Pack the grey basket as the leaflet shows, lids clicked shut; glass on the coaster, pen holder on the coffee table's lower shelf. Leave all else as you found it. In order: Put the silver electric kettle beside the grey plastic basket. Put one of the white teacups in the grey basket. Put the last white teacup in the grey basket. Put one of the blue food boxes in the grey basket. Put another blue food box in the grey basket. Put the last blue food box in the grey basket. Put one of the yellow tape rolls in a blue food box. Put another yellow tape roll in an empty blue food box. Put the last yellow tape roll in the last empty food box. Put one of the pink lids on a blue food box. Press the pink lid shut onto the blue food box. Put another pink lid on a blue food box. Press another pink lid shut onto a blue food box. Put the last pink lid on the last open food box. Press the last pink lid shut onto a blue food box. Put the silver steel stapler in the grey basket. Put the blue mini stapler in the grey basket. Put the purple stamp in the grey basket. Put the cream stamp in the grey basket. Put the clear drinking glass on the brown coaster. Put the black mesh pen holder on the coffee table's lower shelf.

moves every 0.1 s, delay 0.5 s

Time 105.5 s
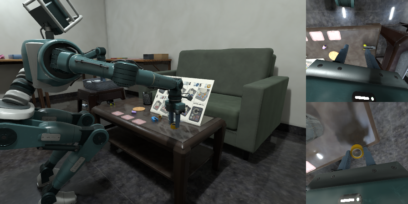C516 R524592456500600500552500414037e474520404 L404552577500600500454500589051e339517609

R450463519e504489505
R453466519e507488511
R458470516
R468477513
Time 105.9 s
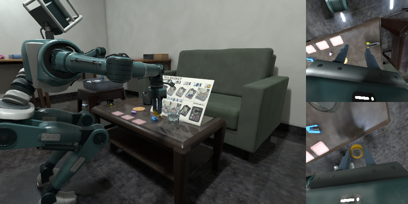C516 R502575465501600500552499414037e471515397 L404552577500600500473500596051e339518609

R479484509
R489493504
hold
R500500501
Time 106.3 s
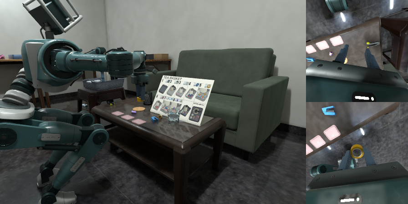C516 R480560473501600500552500414037e472511399 L404552577500600500473500596051e339518609

hold
hold
hold
hold
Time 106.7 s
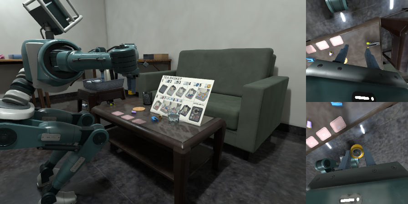C516 R470552477500600500552500414037e474508403 L404552577500600500473500596051e339518609

R501500501
hold
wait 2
B500500498
B500500491
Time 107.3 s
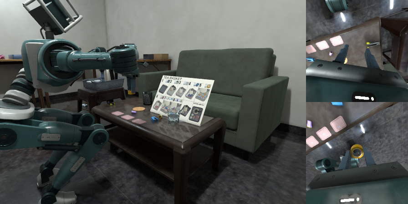C516 R470552477500600500552500414037e474508403 L404552577500600500473500596051e339518609

B500500482
B500500472
B500500464
B501500455
B501500448
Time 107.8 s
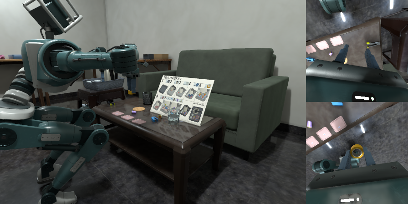C516 R470552477500600500552500414037e474508403 L404552577500600500473500596051e339518609

B500500441
B500500435
B500501429
B501501426
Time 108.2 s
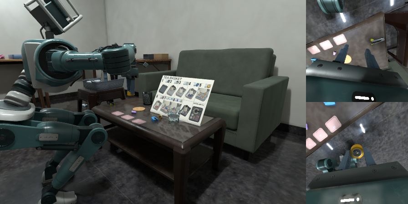C516 R470552468500600500545500410037e468508394 L412552573500600500481500598051e350518610

B501500423
R500500500 B501500421
B500500420
B500500421
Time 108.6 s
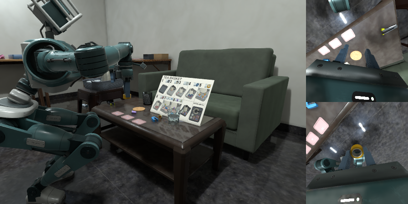C516 R467552449500600500528500404037e451508377 L428552563500600500499500600051e374518611

B500500423
B501501426
B501501430
B500500434
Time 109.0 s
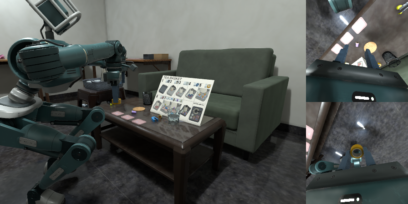C516 R458552426500600500504500400037e425508359 L447552545500600500523500597051e406518604

B500500440
B500500447
B501500455
B500500463
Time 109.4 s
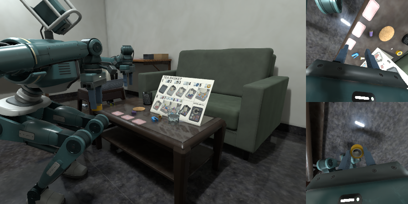C516 R443552405500600500481500402037e395508347 L461552523500600500545500589051e434518591

B500500471
B500500480
B500500489
hold
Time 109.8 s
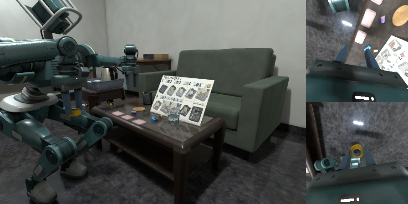C516 R428552391500600500463500407037e371508344 L468552504500600500561500579051e455518575

hold
hold
hold
L506501510
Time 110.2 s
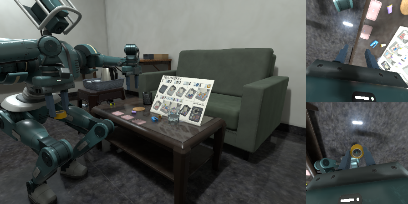C516 R419552385500600500454500411037e358508343 L470552494500600500568500573051e463518566

L512503522
L519508535
L524514544
L527518550
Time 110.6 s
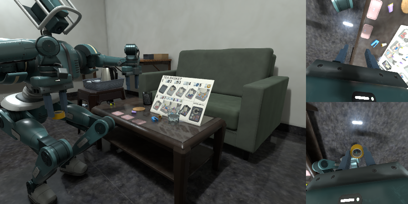C516 R419552385500600500454500411037e357508343 L470552494500600500569500573051e464518566

L528520553
L525520555
L521518558
L514514561
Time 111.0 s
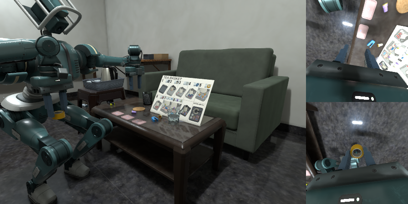C516 R419552385500600500454500411037e357508343 L475554503500600500569500573051e458517574

L506511562
L496507563
L488502563500501500500e459481515
L482499561e457481512
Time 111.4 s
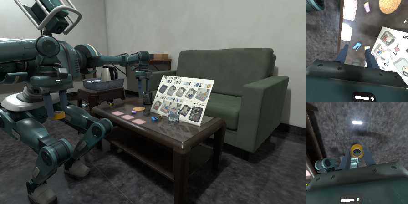C516 R419552385500600500453500411037e357508343 L487562526500600500569500573051e444513587

L481498560500500500500e460482508
L489501561
L502506559
L523514548
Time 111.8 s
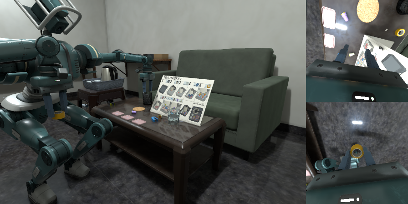C516 R419552385500600500453500411037e357508343 L489568554500600500569500573051e428504596

L542521535
L552529522
L554532513
L547537507
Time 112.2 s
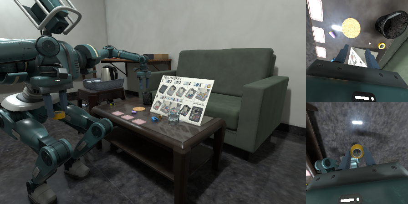C516 R419552385500600500453500411037e357508343 L483567581500600500569500572051e411497600

L536539504
L522534502
L510525500
L504514499
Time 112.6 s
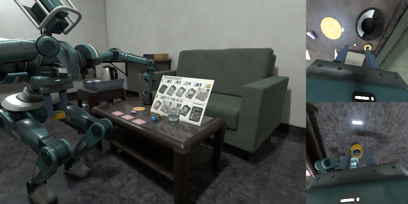C516 R419552385500600500453500411037e357508343 L498576598500600500569500572051e425504597

hold
hold
hold
L501508501500501500500
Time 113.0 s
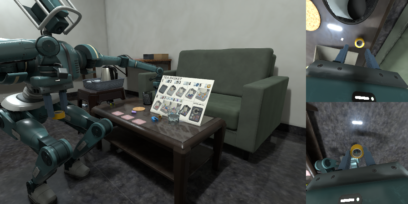C516 R419552385500600500453500411037e357508343 L513591601500600500569500572051e442516588

L502516503
L502520503499501500500
L501520502
L501518501500501500500
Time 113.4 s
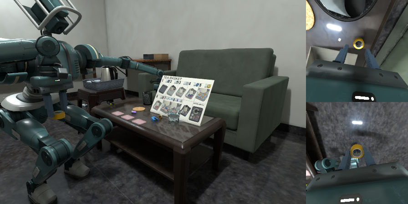C516 R419552385500600500453500411037e357508343 L514595601500600500569500572051e444518587

L500514500
L500508500
hold
hold
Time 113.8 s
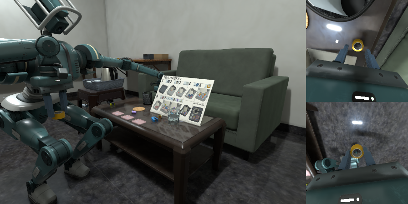C516 R419552385500600500453500411037e357508343 L515601602500600500570500572051e446521585

L500499500500500500497
L500499500500500500496
L500500500500500500497
hold
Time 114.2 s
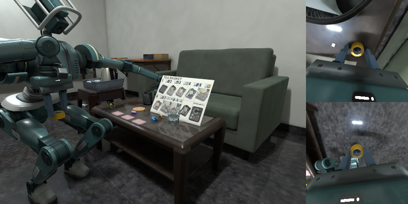C516 R419552385500600500454500411037e357508343 L515607603500600500571500571051e448524582

L500500500500500500497
hold
L500500500500500500497
hold
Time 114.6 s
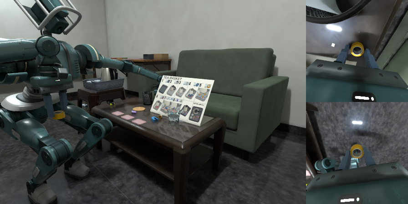C516 R419552385500600500453500411037e357508343 L515607603500600500571500571047e448524582

L500500500500500500497
hold
hold
hold
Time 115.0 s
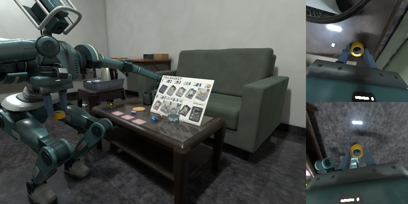C516 R419552385500600500453500411037e357508343 L515607603500600500571500571042e448524582

R508499505 L500490500
R518499510 L500479500
R529498515500501500500 L500466501
R537497520500502500500 L499457500
R543496524500502500500 L499447500
R548496526500502500500 L498442501
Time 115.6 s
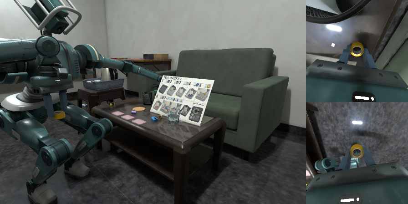C516 R419552385500600500453500412037e357508343 L515606602500600500571500571038e448524582

R549497527500502499500 L488445502
R548497527500502499500 L475454502
R543497524 L459473500e456479523
R537497520500501499500 L449492492
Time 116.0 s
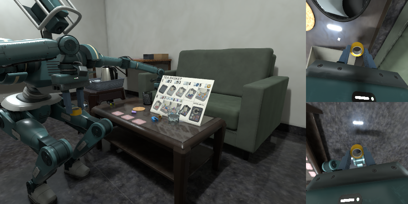C516 R433551393500600500452500412037e372508346 L515590602500600500571500571038e444518587

R528498515500501499500 L459499471
R519499510 L476497451
R510499504 L491496440
R503499501 L500494438
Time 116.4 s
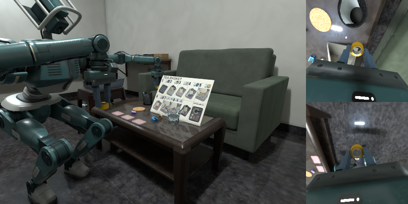C516 R454550405499600500449500414037e394507357 L507567603500600500571500571038e435509593

L504494437
L504494437
L503493438500500500500
L501491439
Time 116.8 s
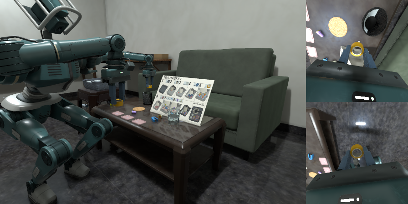C516 R465549411500600500449500414037e405506367 L493565588500600500571499571038e418502599

L496489440
L490486441
L484483444
L478481446e528505482
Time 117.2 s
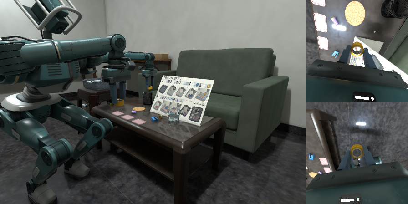C516 R465549411500600500449500414037e405505367 L494562561500600500570500571038e426505597

L474479448e528501479
L472478449e530502474
L472480450
L473484450
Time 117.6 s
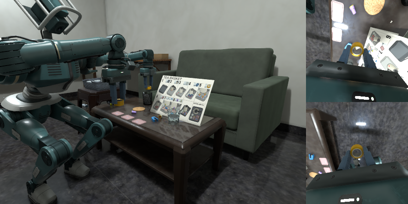C516 R465549411500600500449500414037e405505367 L491557534500600500570499571038e439511590

L477497457
L482512467
L489520481
L496519493
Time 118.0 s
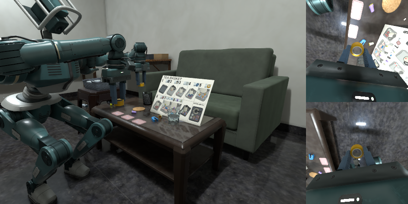C516 R465549411500600500449500414037e405505367 L479547511500600500571499571038e452512581

L500512499
hold
hold
hold
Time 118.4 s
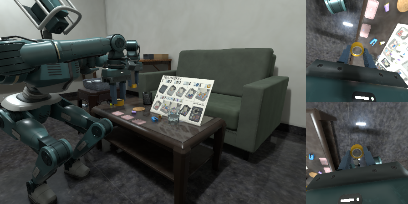C516 R465549411500600500449500414037e405505367 L470548494500600500571500571038e464514566

B499501504
B494504514
B488508529
B481511543
B476514555
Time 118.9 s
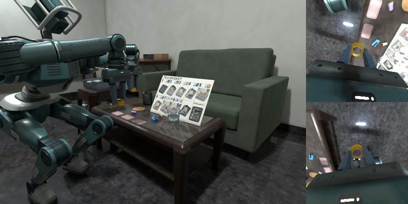C516 R465549411500600500449500414037e405505367 L470552493500600500570500571038e464517566

B473516563
B471518569
B470518571
B470517568
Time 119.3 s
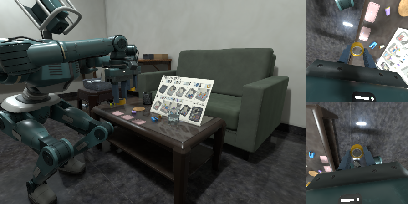C516 R467549418500600500452500412037e409505372 L467552500500600500567500574038e458517573

B473515562
B477514554
L500500500 B482511543
B488507529
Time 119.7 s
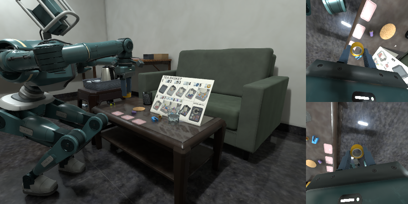C516 R468549449500600500470500405037e420505393 L454552531500600500552500585038e431517600

B495503514
B498503508
B496508516
B492515531
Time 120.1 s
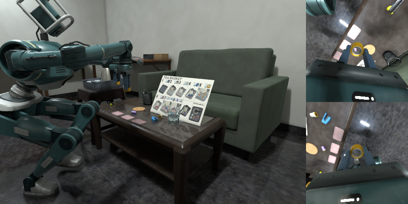C516 R463549481500600500489500401037e427505417 L433552559500600500535500594038e397517622

B488521546
B485525558
B483528565
B482530569
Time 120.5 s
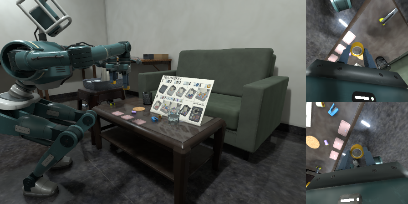C516 R461549491500600500495500400037e428505425 L426552566500600500529500596038e386517628

B482531569
B482529566
B484526559
B487521549
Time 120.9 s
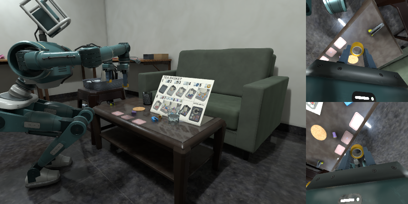C516 R456549515500600500508500400037e432505445 L412552585500600500516500599038e364517641

B491516536
B495509522
B499504509
B500504509
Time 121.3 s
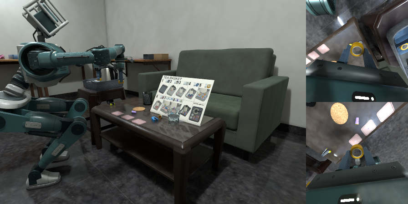C516 R441549552500600500529500404037e433505479 L383552611500600500495500600038e326517656

B500510521
B499518537
B498524549
B498529558
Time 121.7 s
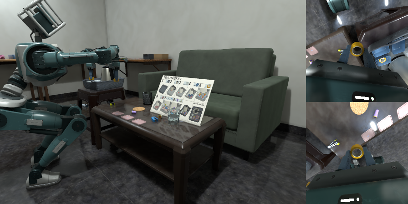C516 R430549571500600500540500408037e431505497 L365552623500600500483500599038e303517660

B498532564
B497533567
B497532567
B497531564
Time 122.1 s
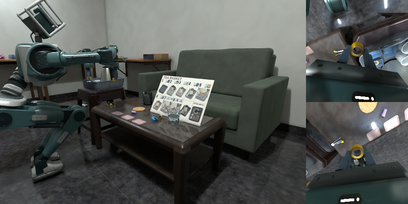C516 R425549582500600500545500411037e430505508 L357552629500600500477500597038e292517663

B498528558
B499523549
B499518538
B499512524
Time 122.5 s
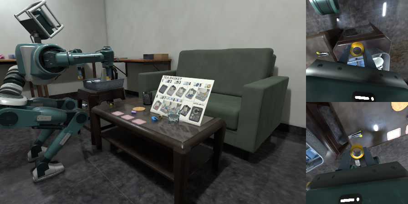C516 R404549613500600500562500421037e424505541 L329552647500600500459500591038e259517667

B500505510
hold
hold
hold
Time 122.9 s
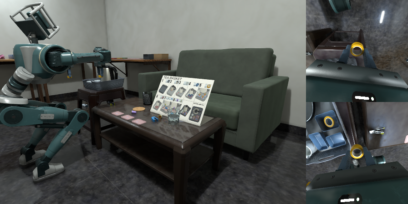C516 R380549638500600500575500434037e412505571 L300552657500600500443500582038e227517664

hold
R498506505
R495512512
R491520518
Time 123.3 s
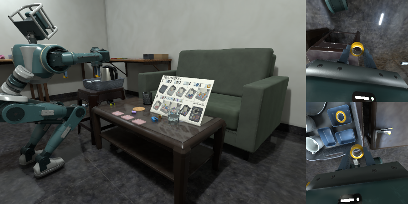C516 R374549643500600500578500437037e408505578 L292552659500600500440500580038e219517663

R490525521
R491527521500501500500
R492526518
R494522512
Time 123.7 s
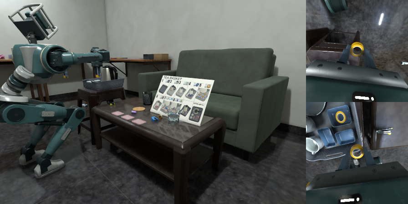C516 R374550644500600500578500437037e408506578 L292552659500600500440500580038e220517663

R497516506
R499508503
hold
hold
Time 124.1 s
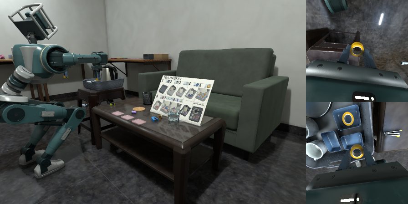C516 R369560652500600500577500437037e402510585 L292552659500600500440500580038e220517663

hold
hold
R502507500
R503514500500499499500
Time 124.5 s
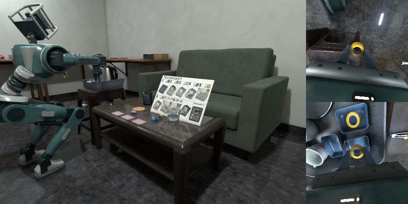C516 R368567656500600500577500436037e399514588 L292552659500600500440500580038e220517663

R502518500
R501517501
R500517500
R500515500
R500511500
